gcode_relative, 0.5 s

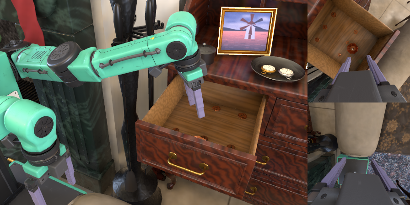R 392 -51 107, 0 0 -100, 0 -100 0, 80. L 616 278 212, 21 14 -97, 65 -76 3, 50. Camera 746 -284 648, -34 73 -60, 91 42 0

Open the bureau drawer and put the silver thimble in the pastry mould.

T2 G91 G1 X-0.5 Y0.2 Z-1.0
